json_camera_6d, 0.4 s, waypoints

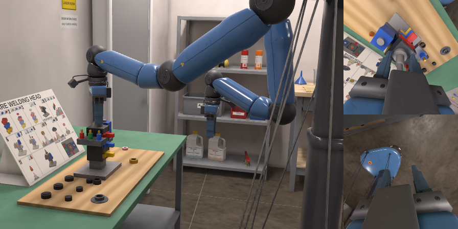R 164 76 1698, -3 98 21, 24 -19 95, 53. L -263 16 1450, -3 98 21, 30 21 -93, 43. Base. Camera 1395, 3 -98 -21
{"right": {"position": [0.164, 0.076, 1.698], "rotation": [-0.970, -0.076, 0.230, 0.240, -0.194, 0.951], "gripper": 0.053}, "left": {"position": [-0.263, 0.016, 1.450], "rotation": [0.953, -0.036, 0.299, 0.300, 0.209, -0.931], "gripper": 0.043}, "base": [0.000, 0.000, 0.000]}

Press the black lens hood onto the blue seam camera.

{"right": {"position": [0.164, 0.075, 1.698], "rotation": [-0.970, -0.076, 0.230, 0.240, -0.194, 0.951], "gripper": 0.053}, "left": {"position": [-0.258, -0.047, 1.425], "rotation": [0.911, -0.009, 0.411, 0.394, 0.310, -0.866], "gripper": 0.036}, "base": [0.000, 0.000, 0.000]}
